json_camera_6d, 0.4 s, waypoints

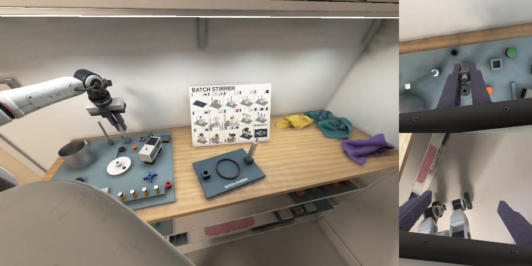R 393 171 152, 0 77 64, 53 55 -65, 128. L -386 -26 659, -5 58 81, 98 -13 16, 16. Base. Head 33 40. Camera 1358, 0 -77 -64
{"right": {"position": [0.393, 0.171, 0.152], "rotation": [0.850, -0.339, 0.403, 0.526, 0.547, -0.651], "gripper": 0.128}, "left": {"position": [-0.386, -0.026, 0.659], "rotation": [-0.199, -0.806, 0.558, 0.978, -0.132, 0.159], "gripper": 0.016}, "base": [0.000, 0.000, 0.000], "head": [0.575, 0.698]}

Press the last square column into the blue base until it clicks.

{"right": {"position": [0.393, 0.171, 0.152], "rotation": [0.850, -0.339, 0.403, 0.526, 0.547, -0.651], "gripper": 0.128}, "left": {"position": [-0.363, -0.053, 0.616], "rotation": [-0.187, -0.808, 0.559, 0.981, -0.125, 0.148], "gripper": 0.000}, "base": [0.000, 0.000, 0.000], "head": [0.575, 0.698]}
